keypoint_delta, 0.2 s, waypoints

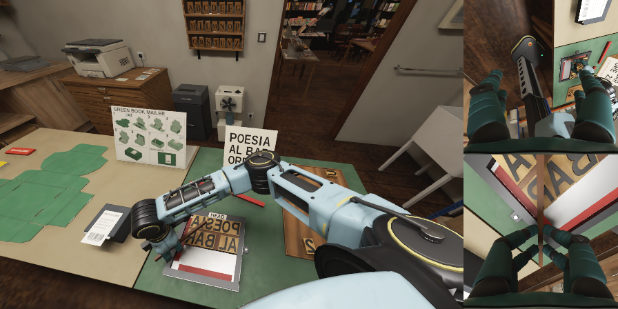R -200 582 156, -1 100 0, 65 1 -76, 3, tips 18 -10 130, 19 9 130, -19 9 130, -19 -10 130. L -472 305 -89, 36 92 16, 28 -27 92, 112, tips 19 66 131, 19 -66 131, -19 -66 131, -19 66 131. Base. Camera 654, 0 70 72, 100 0 0

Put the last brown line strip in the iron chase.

R547508489512501499492501498t500508497i500488494m500488495r500512495 L500500500 B500500500
